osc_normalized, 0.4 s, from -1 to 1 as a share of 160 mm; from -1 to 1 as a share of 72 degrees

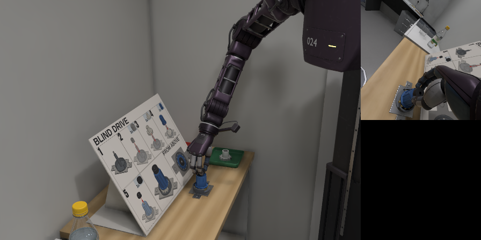R 241 -344 73, 1 0 -100, 87 49 1, 18, tips 12 22 105, 19 51 104, 5 54 104, -8 34 49, -18 33 44. Base. Camera 728 666 674, -36 -86 -36, -92 39 -2

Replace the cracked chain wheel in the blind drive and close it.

[-0.003, -0.007, 0.004, -0.003, -0.003, 0.595, 0.93, 0.000, 0.000, 0.000, 0.003, 0.011, 0.011, 0.000, 0.012, 0.011, 0.000, 0.006, -0.010, -0.002, 0.006, -0.003, 0.000, 0.000, 0.000]
